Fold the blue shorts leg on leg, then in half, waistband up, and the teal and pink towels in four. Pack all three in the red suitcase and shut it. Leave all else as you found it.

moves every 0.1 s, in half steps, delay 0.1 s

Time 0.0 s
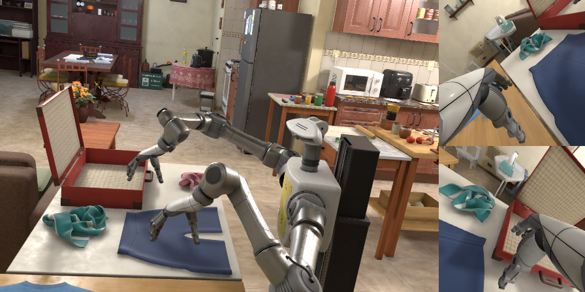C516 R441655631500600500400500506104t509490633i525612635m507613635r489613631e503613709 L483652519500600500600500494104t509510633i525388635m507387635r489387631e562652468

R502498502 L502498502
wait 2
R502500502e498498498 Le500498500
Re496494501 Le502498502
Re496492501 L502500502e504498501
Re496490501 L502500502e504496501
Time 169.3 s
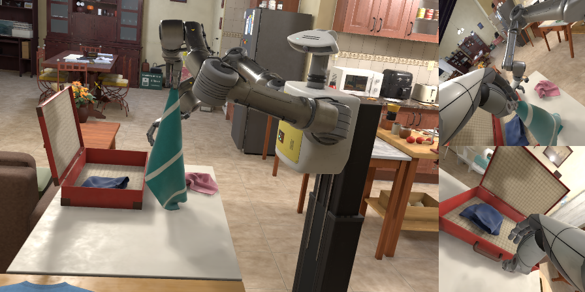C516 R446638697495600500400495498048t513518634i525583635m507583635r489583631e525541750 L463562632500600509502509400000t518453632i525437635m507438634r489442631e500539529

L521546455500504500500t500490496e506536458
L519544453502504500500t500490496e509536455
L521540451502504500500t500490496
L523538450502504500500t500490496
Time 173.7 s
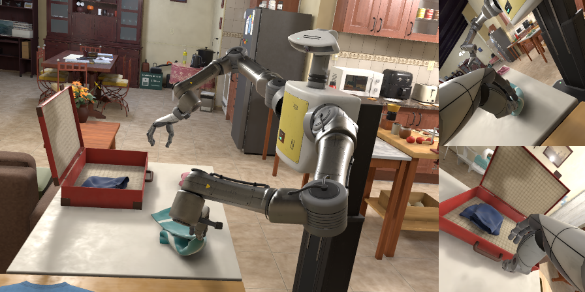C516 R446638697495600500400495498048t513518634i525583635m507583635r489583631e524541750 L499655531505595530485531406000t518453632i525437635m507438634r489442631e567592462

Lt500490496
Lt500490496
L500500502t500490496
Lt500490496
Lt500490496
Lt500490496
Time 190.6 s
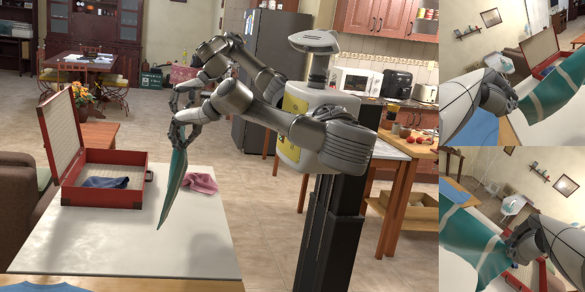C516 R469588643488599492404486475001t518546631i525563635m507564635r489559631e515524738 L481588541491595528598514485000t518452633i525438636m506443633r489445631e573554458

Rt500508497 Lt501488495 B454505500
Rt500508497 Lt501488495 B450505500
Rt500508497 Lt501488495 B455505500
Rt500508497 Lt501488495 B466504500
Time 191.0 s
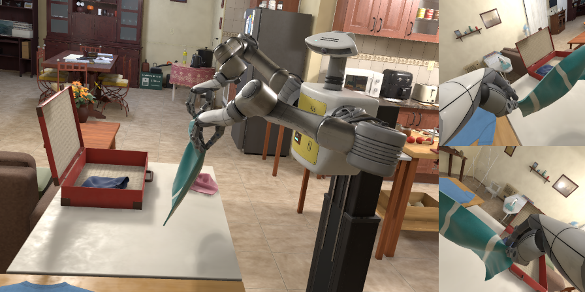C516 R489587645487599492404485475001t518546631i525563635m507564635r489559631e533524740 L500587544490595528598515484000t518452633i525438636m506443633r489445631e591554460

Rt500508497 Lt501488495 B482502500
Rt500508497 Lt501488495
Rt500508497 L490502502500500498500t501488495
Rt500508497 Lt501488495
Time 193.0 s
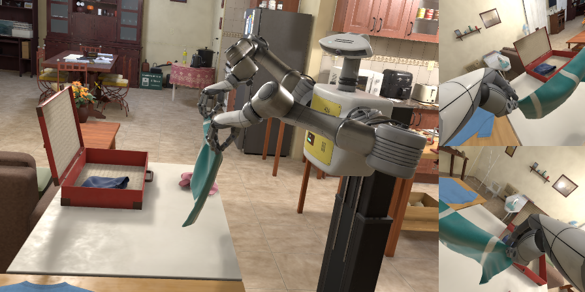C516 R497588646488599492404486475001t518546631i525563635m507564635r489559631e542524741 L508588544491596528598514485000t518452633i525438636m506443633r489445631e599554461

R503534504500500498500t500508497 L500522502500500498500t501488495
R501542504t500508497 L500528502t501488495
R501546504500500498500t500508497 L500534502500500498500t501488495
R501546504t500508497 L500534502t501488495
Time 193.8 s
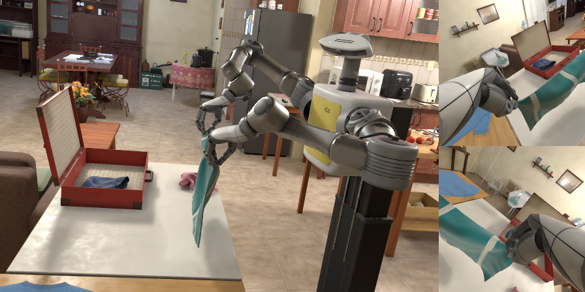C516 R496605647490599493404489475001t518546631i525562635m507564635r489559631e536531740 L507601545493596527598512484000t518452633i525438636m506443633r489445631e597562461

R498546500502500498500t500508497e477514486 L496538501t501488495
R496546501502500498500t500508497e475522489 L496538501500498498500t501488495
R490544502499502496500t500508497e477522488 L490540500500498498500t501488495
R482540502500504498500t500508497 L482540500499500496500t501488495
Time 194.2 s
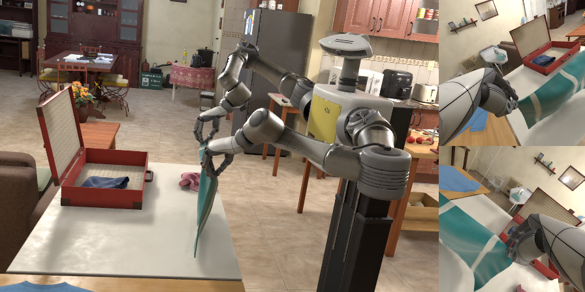C516 R496614647492599493404491475001t518546631i525562635m507564635r489559631e532534737 L507608545495596527598509484000t518452633i525438636m506443633r489445631e595568462

R475536499500504498500t500508497 L475536497t501488495
R469534498502502498500t500508497 L469532496500500498500t501488495
R465530499502502498500t500508497 L467532497500500498500t501488495
R465528499500504498500t500508497 L465530497t501488495
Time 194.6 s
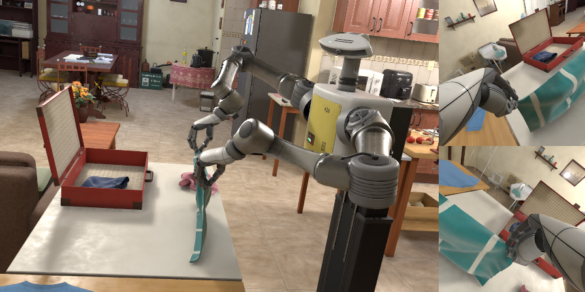C516 R490624647495600494403493477001t518546631i525562635m507564635r489559631e527538735 L501618544498596527599506485000t518452633i525438636m506443633r489445631e591574463

R467530499500504498500t500508497 L467530497500500498500t501488495
R467530499t500508497 L467530497t501488495
R467532499502502498500t500508497 L467530497498498498500t501488495
R467530497t500508497 L467530497497498496500t501488495
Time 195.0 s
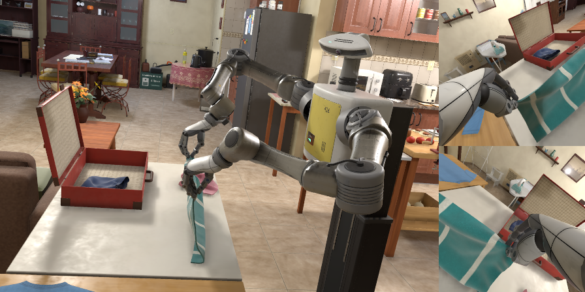C516 R482631646497600494402496480001t518546631i525562635m507563635r489559631e523542732 L493625543500596527599505484000t518452633i525438636m506443633r489445631e585579466

R467530497499502496500t500508497 L467530497499500496500t501488495
R467530497499500496500t500508497 L467530497t501488495
R465528497t500508497 L465528497500500498500t501488495
R465528497500500500500t500508497 L465528497t501488495e467512519
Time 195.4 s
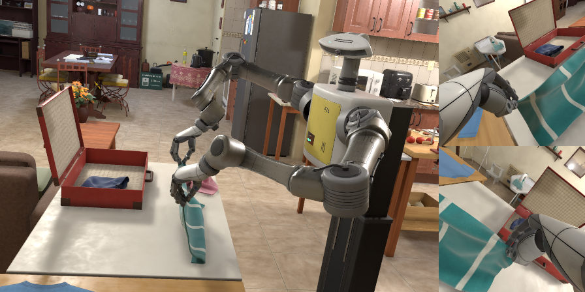C516 R475638646500600494402499480001t518546631i525562635m507563635r489559631e519546728 L486631543503597526599502484000t518452633i525438635m506443633r489445631e579583469

R463528497500502500500t500508497e478514474 L465528497t501488495
R462526495t500508497 L462526495t501488495
R462522495500500500500t500508497 L462524494t501488495
R463522497t500508497 L462522495500500500500t501488495
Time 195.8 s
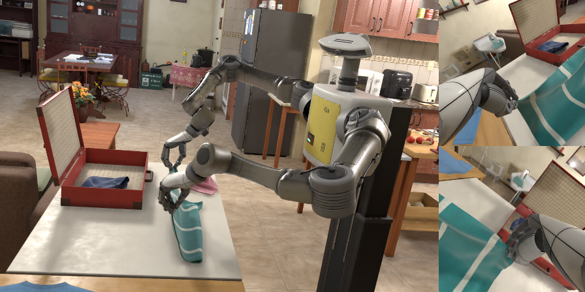C516 R467644645501600495402500481001t518546631i525562635m507563635r489559631e515549723 L478638542504597526599500484000t518452633i525438635m506443633r489445631e573586473

R460520496t500508497 L460520496t501488495
R460520496t500508497 L460520496t501488495
R465518497t500508497 L463518497t501488495
R469514496t500508497 L469514496t501488495
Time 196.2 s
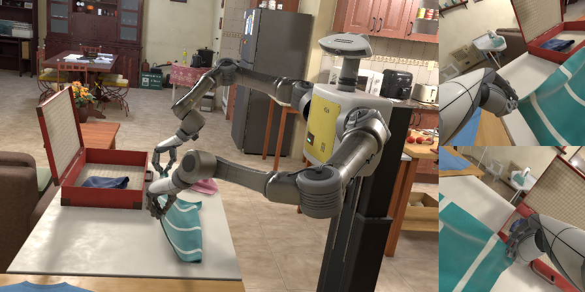C516 R457650644502600495402501480001t518546631i525562635m507563635r489559631e512553719 L468644541504596526599500484000t518452633i525438635m506443633r489445631e567588477

R477510497t500508497 L477508499t501488495
R485506499t500508497 L485504499t501488495
R492500500t500508497 L494502499t501488495
R498498500t500508497 Lt501488495
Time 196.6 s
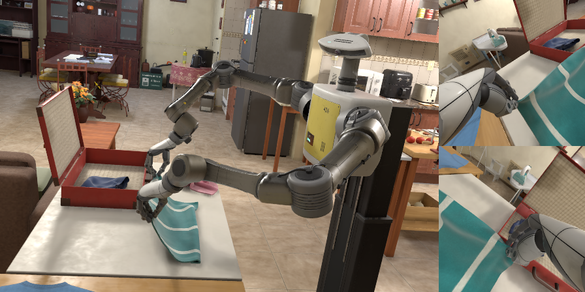C516 R451653643501600495402500480001t518546631i525562635m507563635r489559631e510555716 L462647540504596526599500484000t518452633i525438635m506443633r489445631e563590480

Rt500508497 L502498500t501488495
Rt500508497 Lt501488495
Rt500508497 Lt501488495
Rt500508497 Lt501488495
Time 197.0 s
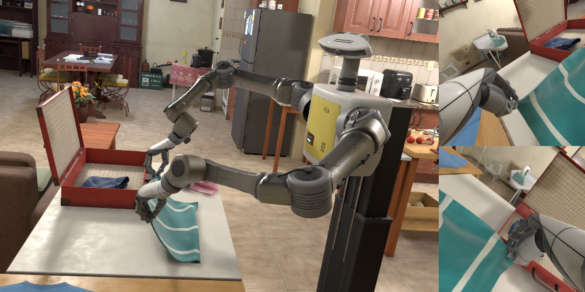C516 R450653643501600495402500480001t518546631i525562635m507563635r489559631e510556716 L462647540504597526599500484000t518452633i525438635m506443633r489445631e563590480

R504498499t500508497 Lt501488495
Rt500508497 Lt501488495
Rt500508497 Lt501488495
Rt500508497 Lt501488495
Rt500508497 L502498500t501488495
Rt500508497 Lt501488495
Rt500508497 Lt501488495
Rt500508497 Lt501488495
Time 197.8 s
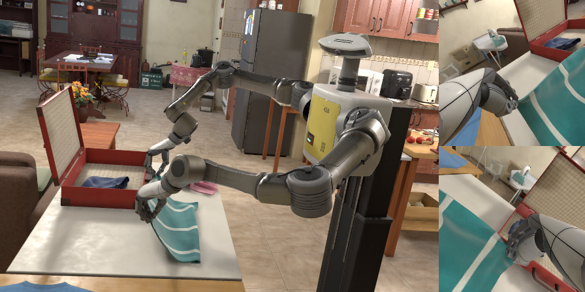C516 R451653643501600495402500481001t518546631i525562635m507563635r489559631e510556716 L461647540504597526599500484000t518452633i525438635m506443633r489445631e563590480

Rt500508497 Lt501488495
Rt500508497 Lt501488495
R504496499t500508497e497504495 Lt501488495e493500504
Rt500508497e499506496 L502496500t501488495e492504502
Rt500508497e500510498 Lt501488495e494508501
Rt500508497e502512500 Lt501488495e494510501
Rt500508497e502514500 Lt501488495e492512500
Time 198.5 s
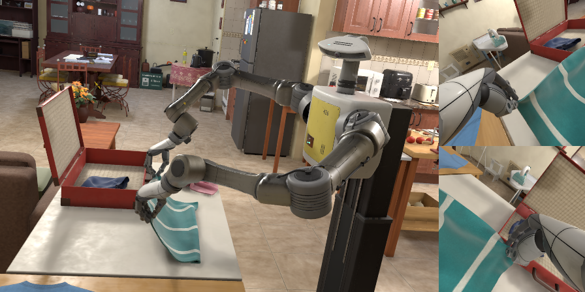C516 R451653643501600495402500481001t518546631i525562635m507563635r489559631e510556717 L461647540504597526599500484000t518452633i525438635m506443633r489445631e563591480

R502498502t500508497e502518502 Lt501488495e492516500
Rt500508497e504518501 Lt501488495e494516499
R502496500t500508497e504518501 Lt501488495e494516501
Rt500508497e504520501 Lt501488495e492518502
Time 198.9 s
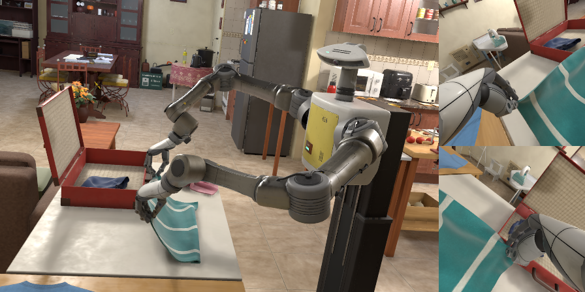C516 R451653643501600495402500481001t518546631i525562635m507563635r489559631e511559718 L461647540504597526599500484000t518452633i525438635m506443633r489445631e563593479

Rt500508497e505522503 Lt501488495e492518502
Rt500508497e504524501 Lt501488495e492520502
Rt500508497e504522501 Lt501488495e492518502
Rt500508497e504522501 Lt501488495e492518502
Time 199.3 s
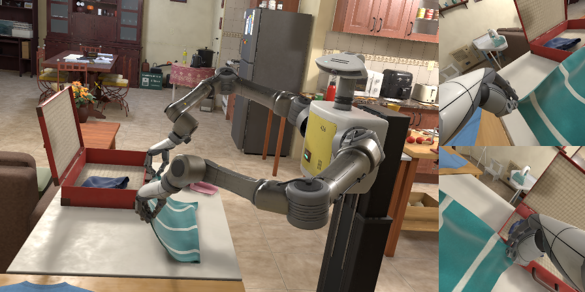C516 R451653643501600495402500481001t518546631i525562635m507563635r489559631e513563719 L461647540504597526599500484000t518452633i525438635m506443633r489445631e563597478

Rt500508497e504524501 Lt501488495e492518502
Rt500508497e504526501 Lt501488495e492520502
Rt500508497e504526501 Lt501488495e493522504
Rt500508497e504524501 Lt501488495e493520504
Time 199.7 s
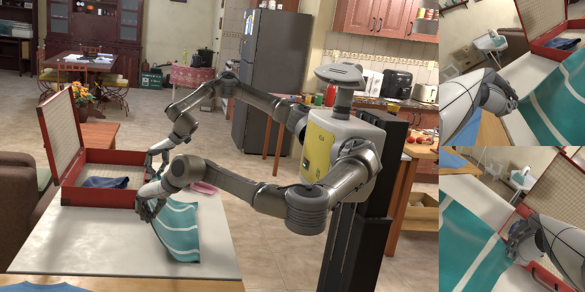C516 R451653643501600495402500481001t518546631i525562635m507563635r489559631e515567721 L461647540504597526599500484000t518452633i525438635m506443633r489445631e562601478

Rt500508497e504524499 Lt501488495e493518504
Rt500508497e504526499 Lt501488495e493520504
Rt500508497e504526499 Lt501488495e493520504
R502500500t500508497e504526499 L502498500t501488495e493518504
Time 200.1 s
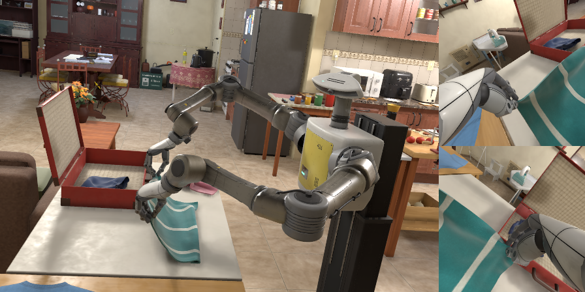C516 R451653643501600495402500481001t518546631i525562635m507563635r489559631e517572722 L461647540504597526599500484000t518452633i525438635m506443633r489445631e562605477

Rt500508497e502522500 Lt501488495e493516504
Rt500508497e500518498 L502498502t501488495e493512506
Rt500508497e499512496 Lt501488495e493510506
Rt500508497 Lt501488495
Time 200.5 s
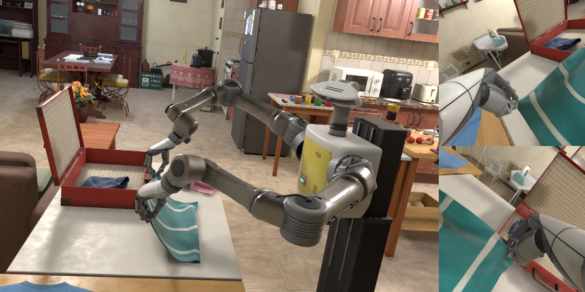C516 R451653643501600495402500481001t518546631i525562635m507563635r489559631e518576722 L461646540504597526599500484000t518452633i525438635m506443633r489445631e562608477

Rt500508497 Lt501488495
Rt500508497 Lt501488495
Rt500508497 Lt501488495
Rt500508497 Lt501488495
Rt500508497 Lt501488495
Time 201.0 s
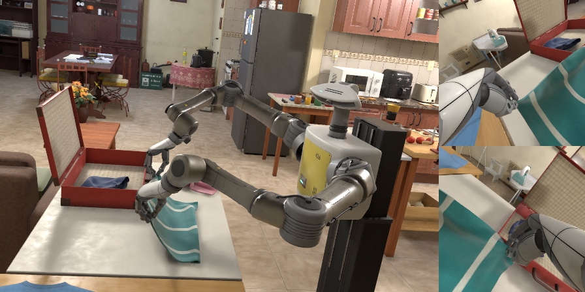C516 R451653643501600495402500481001t518546631i525562635m507563635r489559631e518576722 L462647540504597526599500484000t518452633i525438635m506443633r489445631e561608477

Rt500508497 Lt501488495
R504504501500500502500t500508497 L506504501498498502500t501488495
R509510502t500508497 L511512502497498505500t501488495
R513518503501498504500t500508497 L517522503497500507500t501488495
R517524503501498506500t500508497 L523530503498500509500t501488495
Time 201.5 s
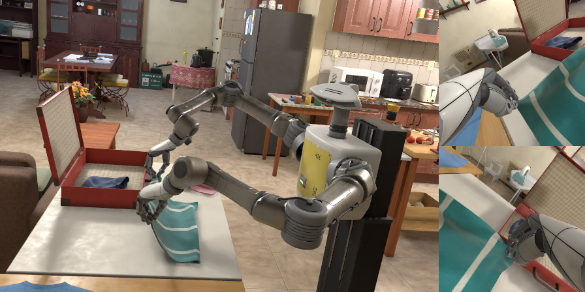C516 R451655643500600495402499480001t518546631i525562635m507563635r489559631e518577723 L463649540502597524599502485000t518452633i525438636m506443633r489445631e562609477

R521526504500498508500t500508497 L527532505498500511500t501488495
R524524505500498508500t500508497 L529532504498500513500t501488495
R526520507502498508500t500508497 L532528506498500513500t501488495
R530518506502500510500t500508497 L536526505498500511500t501488495
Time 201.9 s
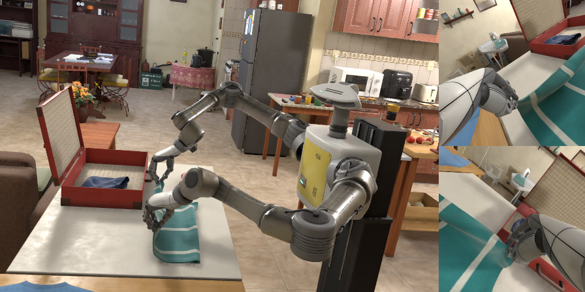C516 R455660644494600495403493479001t518546631i525562635m507563635r489559631e519579725 L468656541493597523598510485000t518452633i525438636m506443633r489445631e568615474

R532518506500500510500t500508497 L536524507500500508500t501488495
R533516503500500510500t500508497 L537522509500500508500t501488495
R536516505500500510500t500508497 L538522506500500510500t501488495
R536516505502498510500t500508497 L538522505500500510500t501488495
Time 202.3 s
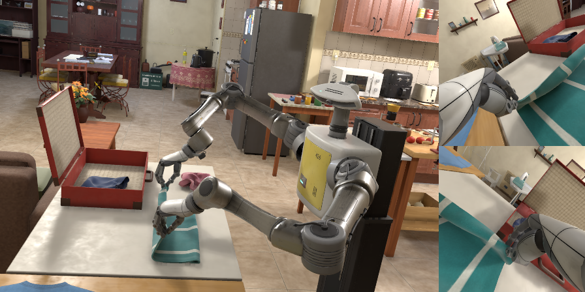C516 R461664645487599496403486478001t518546631i525562635m507563635r489559631e521580727 L475661542486597522597517485000t518452632i525438636m506443633r489445631e574621471

R536516505502498510500t500508497 L538522505500500508500t501488495
R536518505500500510500t500508497 L536522507500500508500t501489495
R536518505500500510500t500508497 L536522507502500510500t501489495
R536518505500500510500t500508497 L538524505502500510500t501489495
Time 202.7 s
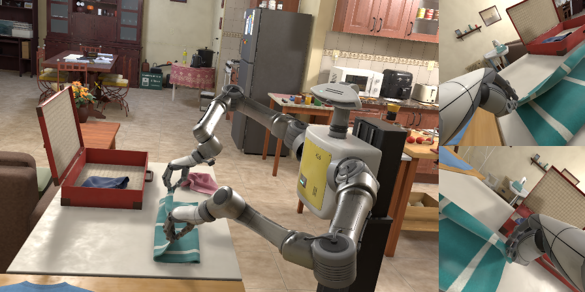C516 R468667646480598496405480478001t518546631i525563635m507563635r489559631e522583730 L481665543480596521596523485000t518452632i525438636m506443633r489445631e582628468

R536518505500500510500t500508497 L538524505500500510500t501488495
R536518505502498508500t500508497 L538522505500500510500t501488496
R536518507502498508500t500508497 L536522505500500510500t501488496e534530497
R536518505500500510500t500508497 L535524503500500508500t501489495
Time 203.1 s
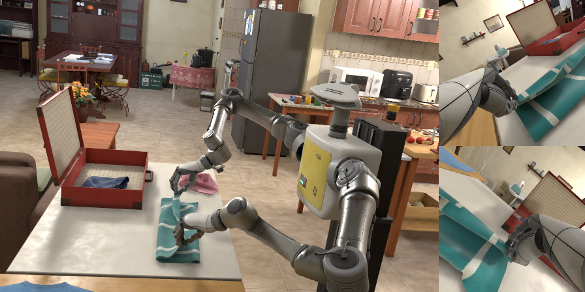C516 R476672647473596496407472477001t518546631i525563635m507564635r489559631e522587731 L490670544472593522594532486000t518452633i525438636m506443633r489445631e590636467

R536520505500500510500t500508497 L536526505502500508500t501489495
R533522503500500508500t500508497 L536526505502500510500t501489495m500501500
R531522502502500508500t500507497e494538501 L532524506502500510500t501489495
R529518500501500506500t500507497e502556510 L526522505502500508500t501489495
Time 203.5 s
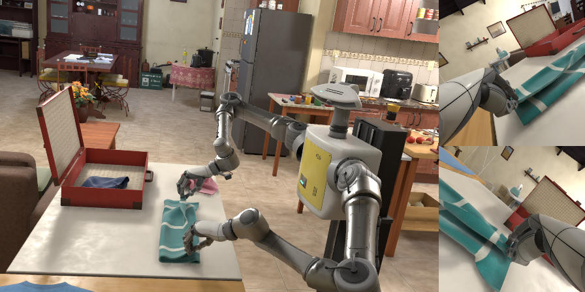C516 R482676648466594496409466477001t518546631i525563635m507564635r489559631e522592732 L497676545465591522591538486000t518452632i525438636m506443633r489445631e599643467

R522514496499500504500t500507498e519592531 L519518504501500506500t501489496
R516512501499500504500t500508498e542620546 L515512503501500504500t501489496
R508506509501502504500t500508498e538592537 L509506502t501489496
Rt500508497i498492497r500499500e520542518 Lt501489495
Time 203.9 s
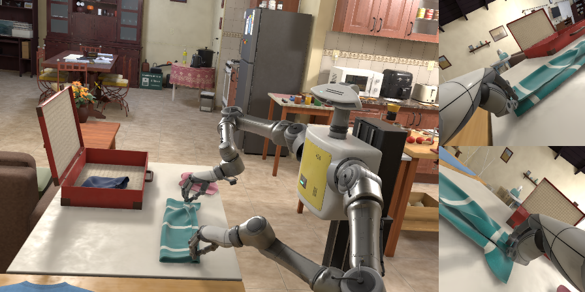C516 R486679648463593496410464477000t518547631i525563635m507564635r489559631e526610738 L500679546462589523590542487000t518452633i525438636m506444633r489445631e605649468

Rt500508497i498491497m499495498 Lt501489495
Rt500508497 Lt501489495
Rt500508497 Lt501489496
Rt500508497 Lt501489496
Rt500508497 Lt501489496
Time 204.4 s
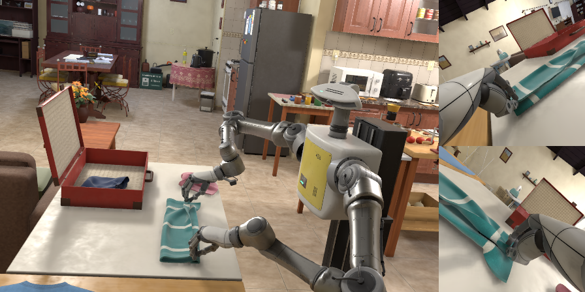C516 R486679648463593496410463477000t518547632i525563635m506563635r489558631e528615740 L500679546462590523590542487000t518452632i525438636m506444633r489445631e605649469

Rt500508497 Lt501489495
Rt500508497 Lt501489495
R504500501500500498500t500508497 L506498501t501489495
R509500502499500496500t500508497 L510500500498500498500t501489495
R513498502501500494500t500508497 L515500501t501489496
R515498501502500491500t500508497 L517498503497500496500t501489496
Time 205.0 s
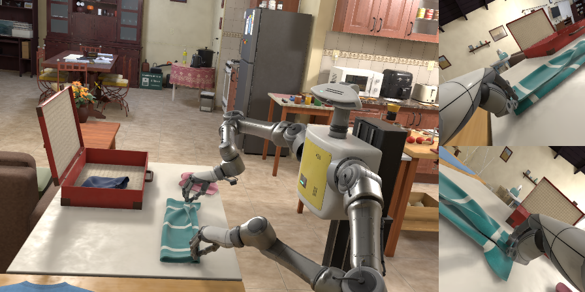C516 R487680649464593496409464477000t518546632i525563635m506563635r489558631e529615741 L501680546462590523590541486000t518452632i525438636m506444633r489445631e606649468

R515498503504500489500t500508497 L519498502497498495500t501489496
R515498503504500489500t500508497 L519500502497498495500t501489495
R517498503502500489500t500508497 L521500502497500495500t501489495
R516500501502500489500t500508497 L521500502t501489495
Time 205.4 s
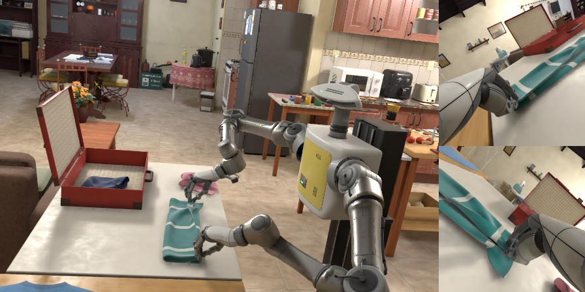C516 R490680649471596498407471477000t518546632i525563635m506563634r489558631e528613740 L505680546465591520591538486000t518452633i525438636m506444633r489445631e606648468

R515500501502500489500t500508497 L518500500499500496500t501489495
R513500502502500491500t500509497 L515500501499498494500t501489495
R509498502503500493500t500509497 L511498502t501489496
R507500503501500496500t500509497 L508498500498500498500t501489496
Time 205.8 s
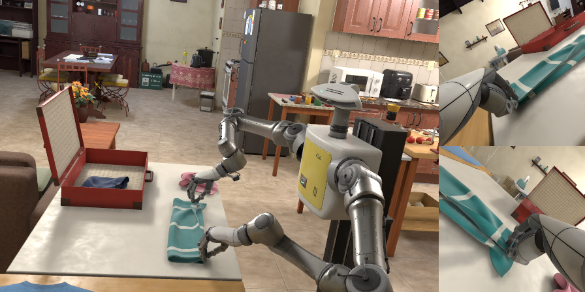C516 R493680649478597500405478476000t518546632i525563635m506562634r489558631e528611740 L508680546468593519593535486000t518452632i525438636m506444633r489445631e607646467

Rt500509497r500499500 L506498501t501489496
R504498501500500498500t500509497m500495499 L504498501t501489495
Rt500509497i499490497 Lt501489495
Rt500509496 Lt501489495
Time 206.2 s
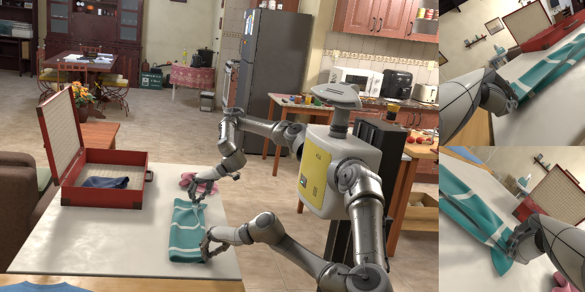C516 R494680650480598500405481476000t518546632i525563635m506563635r489558631e528611740 L509680546469593518593534486000t518452633i525438636m506444633r489445631e607646467

Rt500510496m500495498r500499500 Lt501489495
R500494500t500510496i498490497 L500492500t501489496
R498488500t500511496m500495498 L498482500500500498500t501489496
R496482499502500498500t500511496 L494474501499500496500t501489496
